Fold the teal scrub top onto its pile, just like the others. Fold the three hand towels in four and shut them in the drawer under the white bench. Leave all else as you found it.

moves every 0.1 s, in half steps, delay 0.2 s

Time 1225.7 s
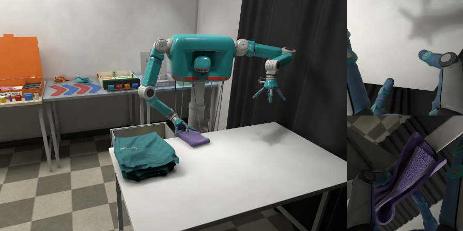C523 R529699649550533420525406477039t500473623i593500612m500525622r408500612e459630665 L657627630505599488524511596060t500537623i596500609m500463623r410500614e698567694

R498496502t500505499i502500498m500492498r500500499
Rt500496502i504500496m500508503r498500498
Rr498500498
hold
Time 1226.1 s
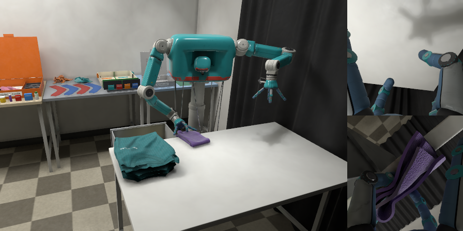C523 R528699649549534420524406475028t500477622i591500613m500518621r406500610e459630665 L657627630505599488524511596060t500537623i596500609m500463623r410500614e698567694

hold
R500498500505500503500t500503501m500499501
R500498500509500505500t500504499m500494499r501500501
R500498500509500507500t500502500m500498500r499500500
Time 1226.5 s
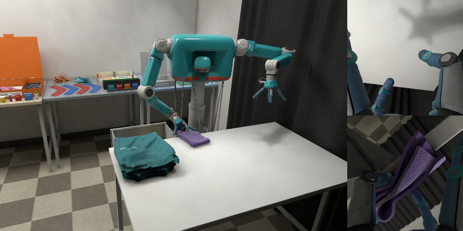C523 R528699650549536420525407473038t500474623i592500612m500525623r404500609e458630665 L657627630505599488524511596060t500537623i596500609m500463623r410500614e698567694

R500498500509500507500t500503499m500496499
R500498500512500508500t500510496i502500498m500487494r503500503
R500498502511500506500t500504501i504500496m500497501r501500500
R500498502t500502501m500499501r499500499
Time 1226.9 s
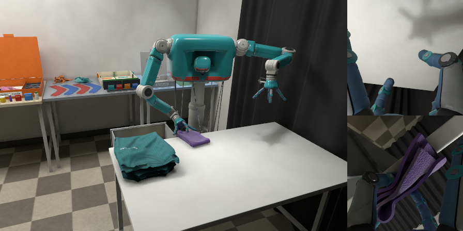C523 R528699649547545424530411465021t500482621i591500613m500516620r405500610e456628663 L657627630505599488524511596060t500537623i596500609m500463623r410500614e698567694

Rt500500501m500500501r498500498
Rt500512494i502500498m500483491r500500499
Rt500520488i499500501m500472482r503500502
Rt500520488i497500502m500472481r505500504
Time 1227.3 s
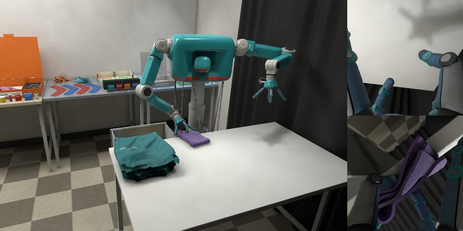C523 R528700650546547425531412464016t500485621i592500612m500514621r407500611e456628662 L657627630505599488524511596060t500537623i596500609m500463623r410500614e698567694

Ri496500503r504500503
Ri496500503r503500502
Ri495500504r502500501
hold
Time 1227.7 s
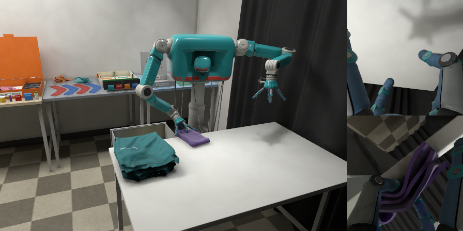C523 R528700650546547425530412464006t500490619i588500615m500510619r414500617e456628662 L657627630505599488524511596060t500537623i596500609m500463623r410500614e698567694

Ri498500501r499500499
hold
Ri499500500r497500498
Ri497500502
Ri496500502
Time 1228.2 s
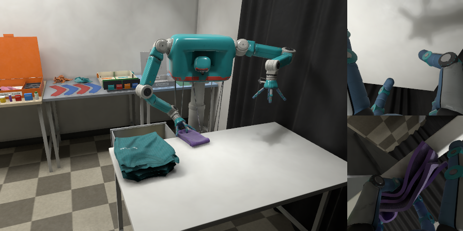C523 R528700650546547425530412464006t500490619i583500618m500510619r419500620e456628662 L657627630505599488524511596060t500537623i596500609m500463623r410500614e698567694

Ri496500502
Ri498500501
Ri498500501
Ri497500501
Ri498500501
Ri498500501
R500496500500502502500i498500501
R502490498502502502500
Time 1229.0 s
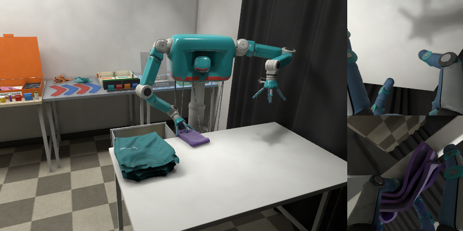C523 R528700650546547425530412464006t500490619i578500621m500510619r418500619e456628662 L657627630505599488524511596060t500537623i596500609m500463623r410500614e698567694

R502484498507500503500e495490485
R503476493509500505500e492486475
R505468491513500504500
R505464491515500506500
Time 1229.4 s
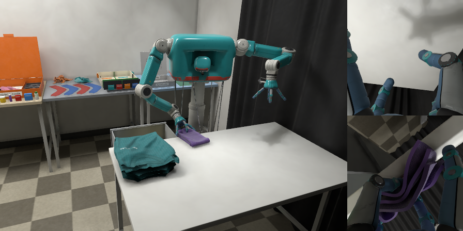C523 R529697649545551426532414460006t500490619i576500622m500510619r418500619e455626659 L657627630505599487524511596060t500537623i596500609m500463623r410500614e698567694

R506460489515500508500
R506458489515500508500t500515490
R508458487513500506500
R508460487513498506500e496476466
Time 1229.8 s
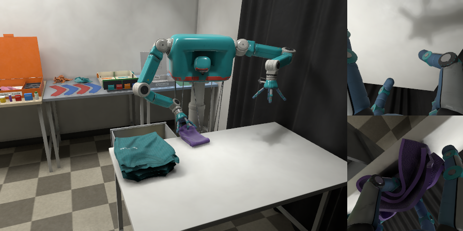C523 R530688646541562434537422449006t500490619i576500622m500509619r418500619e451622654 L657627630505599488524511596060t500537623i596500609m500463623r410500614e698567694

R508460487513498506500e500476464
R510460484513498506500e500476464
R510460484513498506500m500477483e503478467
R510460484513498508500e505476467
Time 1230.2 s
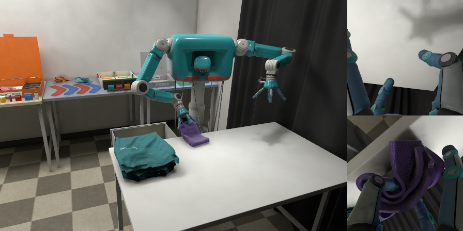C523 R532681644540570440540428443006t500490619i576500622m500509619r418500619e451617646 L657627630505599488524511596060t500537623i596500609m500463623r410500614e698567694

R508460485513498508500t500516490e505476467
R508462485511498506500e505474467
R507462483511498506500
R507462481512494508500m500477483
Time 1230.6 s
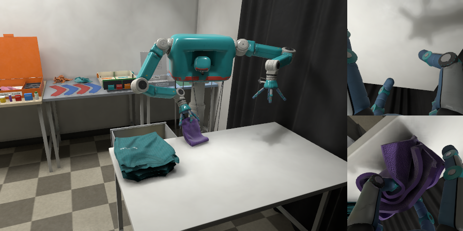C523 R534673640537577448545436437006t500490620i576500622m500509619r417500619e452611639 L657627630505599488524511596060t500537623i596500609m500463623r410500614e698567694

R507462481512492508500
R507462481510492509500
R507462481510492509500
R507462481512490508500
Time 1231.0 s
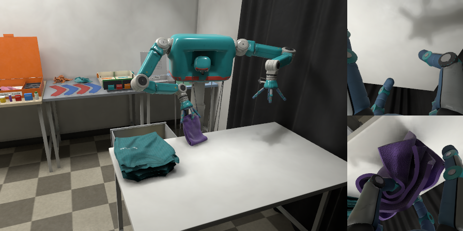C523 R535666636534583456551444435006t500489620i576500622m500509619r417500619e453604631 L657627630505599488524511596060t500537623i596500609m500463623r410500614e698567694

R505460483512488510500e513452459
R504460487510486510500t500517489m500477483e513448459
R501462492510484510500
R497466496510478510500
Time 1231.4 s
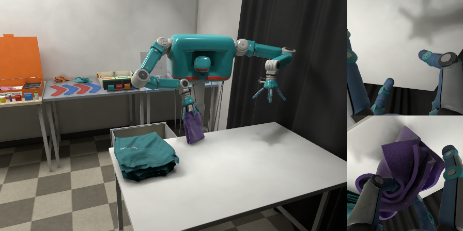C523 R536658633531589466560454435006t500489620i576500622m500509619r417500619e455594623 L657627630505599488524511596060t500537623i596500609m500463623r410500614e698567694

R493468497508472509500
R491472495505472507500
R491478495505476507500
R494484499505482505500
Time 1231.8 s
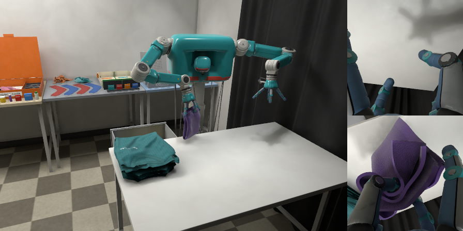C523 R535651632530593478576463446006t500489620i576500622m500508619r417500619e455583618 L657627630505599488524511596060t500537623i596500609m500463623r410500614e698567694

R494490501503488504500
R496494501m500477483
R498496500500498502500
hold
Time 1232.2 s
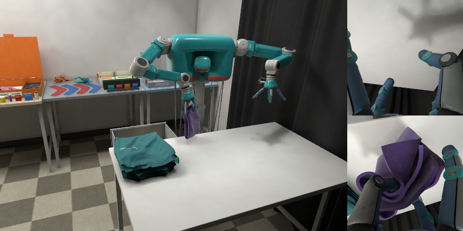C523 R534650632530594482580465451006t500489620i576500622m500508619r417500619e454578616 L657627630505599488524511596060t500537623i596500609m500463623r410500614e698567694

hold
E501498
E508484
E518464
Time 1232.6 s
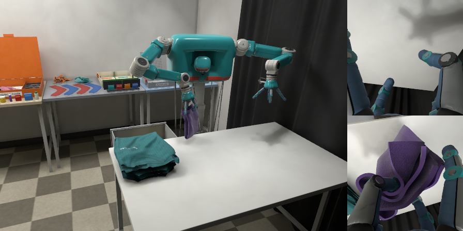C523 R534650631529594482581466452006t500489620i576500622m500508619r417500619e455578616 L657627630505599488524511596060t500537623i596500609m500463623r410500614e698567694

E525450
E522456
hold
hold
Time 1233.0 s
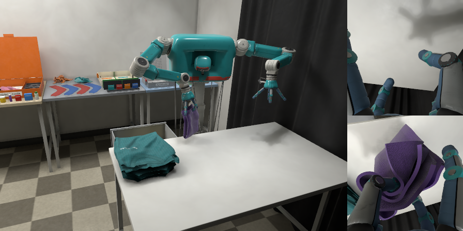C523 R534650631529594482581466452006t500489620i576500622m500508619r417500619e455578616 L657627630505599488524511596060t500537623i596500609m500463623r410500614e698567694

hold
hold
hold
hold
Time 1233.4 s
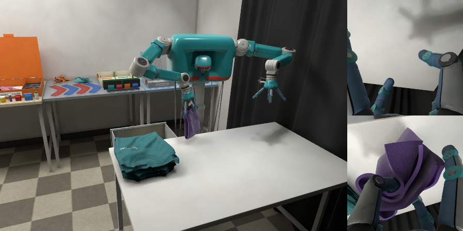C523 R534650631529594482581466452006t500489620i576500622m500508619r417500619e455578616 L657627630505599488524511596060t500537623i596500609m500463623r410500614e698567694

hold
hold
hold
hold
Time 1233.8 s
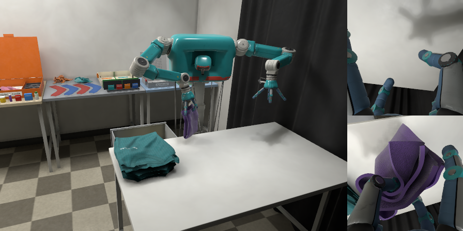C523 R534650631529594482581466452006t500489620i576500622m500508619r417500619e455578616 L657627630505599488524511596060t500537623i596500609m500463623r410500614e698567694

hold
hold
hold
hold
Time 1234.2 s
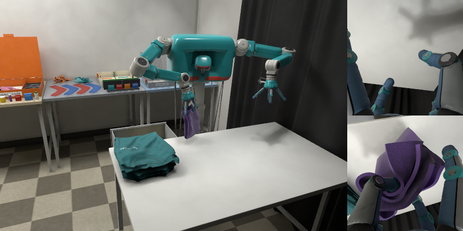C523 R534650631529594482581466452006t500489620i576500622m500508619r417500619e455578616 L657627630505599488524511596060t500537623i596500609m500463623r410500614e698567694

hold
hold
hold
hold
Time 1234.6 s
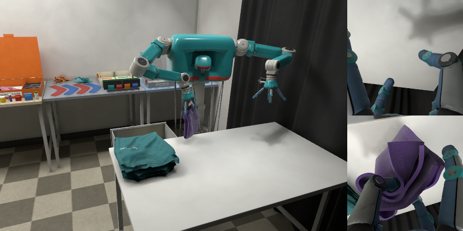C523 R534650631529594482581466452006t500489620i576500622m500508619r417500619e455578616 L657627630505599488524511596060t500537623i596500609m500463623r410500614e698567694

hold
hold
hold
hold
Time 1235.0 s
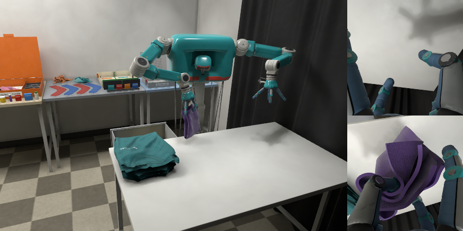C523 R534650631529594482581466452006t500489620i576500622m500508619r417500619e455578616 L657627630505599488524511596060t500537623i596500609m500463623r410500614e698567694

hold
hold
hold
hold
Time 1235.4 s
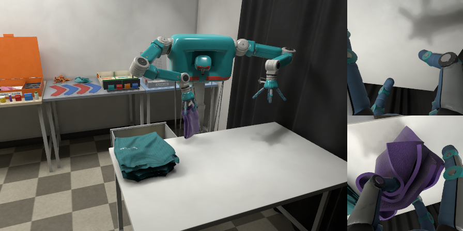C523 R534650631529594482581466452006t500489620i576500622m500508619r417500619e455578616 L657627630505599488524511596060t500537623i596500609m500463623r410500614e698567694

hold
hold
hold
hold
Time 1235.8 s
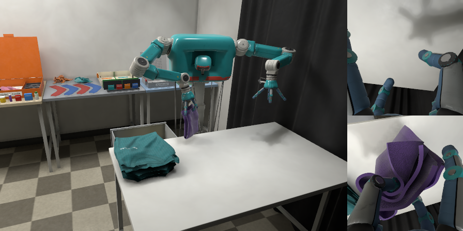C523 R534650631529594482581466452006t500489620i576500622m500508619r417500619e455578616 L657627630505599488524511596060t500537623i596500609m500463623r410500614e698567694

hold
hold
hold
hold
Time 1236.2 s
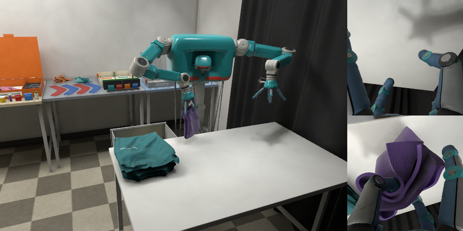C523 R534650631529594482581466452006t500489620i576500622m500508619r417500619e455578616 L657627630505599488524511596060t500537623i596500609m500463623r410500614e698567694

hold
hold
hold
hold
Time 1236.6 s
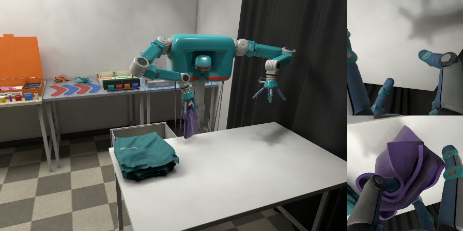C523 R534650631529594482581466452006t500489620i576500622m500508619r417500619e455578616 L657627630505599488524511596060t500537623i596500609m500463623r410500614e698567694

hold
hold
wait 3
R494498504500494498500
R488498507500488498500
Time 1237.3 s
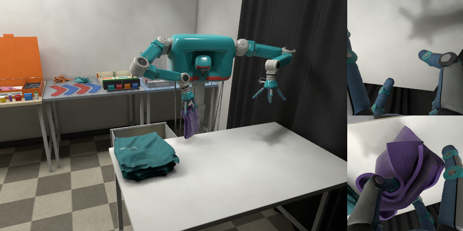C523 R534650631530594483581466452006t500489620i576500622m500508619r417500619e455578616 L657627630505599488524511596060t500537623i596500609m500463623r410500614e698567694

R479498509500482498500
R473496510498476498500
R467496512498472498500
R463498514500468498500
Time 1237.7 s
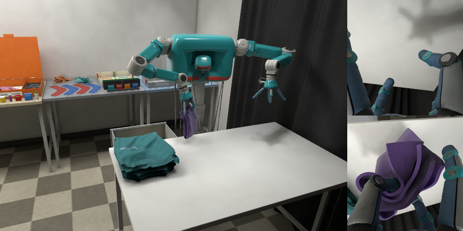C523 R530650633533593486585464462006t500489620i576500622m500508619r417500619e449575617 L657627630505599488524511596060t500537623i596500609m500463623r410500614e698567694

R461498516500466498500e463462512
R459498515498468498500e469460512
R459498515500468498500
R461498516500470496500
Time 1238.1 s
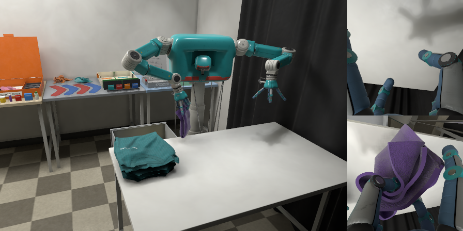C523 R521650636537593494592463486006t500489620i576500622m500508619r417500619e442567620 L657627630505599488524511596060t500537623i596500609m500463623r410500614e698567694

R459498517500474496500
R457498517500478496500
R457500515500480496500
R459500515500480494500
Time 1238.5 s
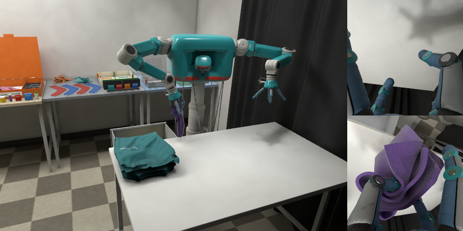C523 R513650639540592501592460502005t500490620i576500622m500508619r417500619e434560624 L657627630505599488524511596060t500537623i596500609m500463623r410500614e698567694

R459502515502480494500
R459502517502480496500
R459502517500480496500
R459502517500480496500
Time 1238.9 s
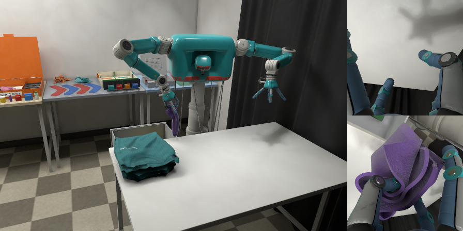C523 R504651643543590508589457515005t500490620i576500622m500508619r417500619e429554629 L657627630505599488524511596060t500537623i596500609m500463623r410500614e698567694

R459504521500484496500
R461504522500488498500
R463506524500490500500e479498523
R463506524500492500500e472502532
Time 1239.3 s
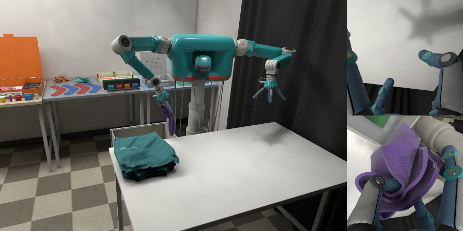C523 R495652647544589513585454526005t500490620i576500622m500508619r417500619e427549632 L657627630505599488524511596060t500537623i596500609m500463623r410500614e698567694

R464508526500494500500
R466510526500494500500
R471518524500494500500e481512521
R477524519500494502500e483526521
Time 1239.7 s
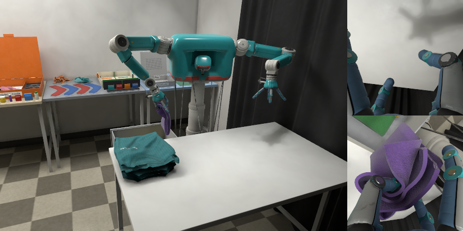C523 R487655653543589515584454530005t500490620i576500622m500508619r417500619e422549637 L657627630505599488524511596060t500537623i596500609m500463623r410500614e698567694

R487532515498496502500e487540517
R497540510498498502500e493548508 Le500500500
R502540508498498502500e500546500
R504542506498498504500
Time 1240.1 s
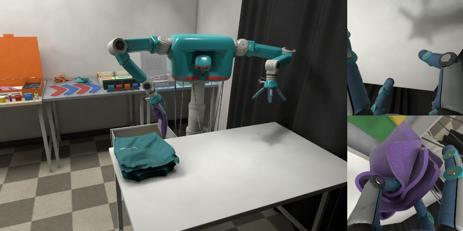C523 R485661655541590516584456532005t500490620i576500622m500508619r417500619e419556641 L657627630505599488524511596060t500537623i596500609m500463623r410500614e698567694

R504542504498500504500
R502542504
R502540502498500502500m500477483
R504540502498500502500
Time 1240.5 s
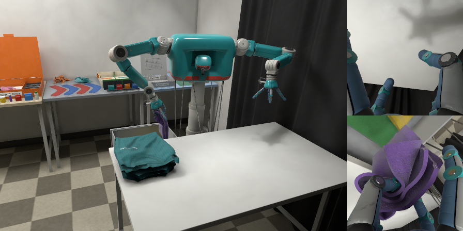C523 R486671656539591515585458533005t500490620i576500622m500508619r417500619e420566640 L657627630505599488524511596060t500537623i596500609m500463623r410500614e698567694

R504542504
R502542504
R502536502
R502530502
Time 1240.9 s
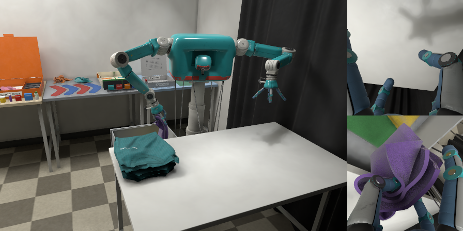C523 R486681656538591515585459533005t500490620i576500622m500508619r417500619e422575640 L657627630505599488524511596060t500537623i596500609m500463623r410500614e698567694

R502522502
R502516502
R500506500
hold
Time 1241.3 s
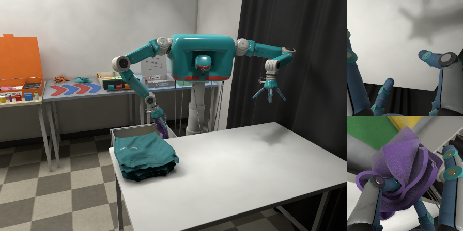C523 R487686657538591515585459533005t500490620i576500622m500508619r417500619e424580640 L657627630505599488524511596060t500537623i596500609m500463623r410500614e698567694

hold
R500498502
hold
E486503
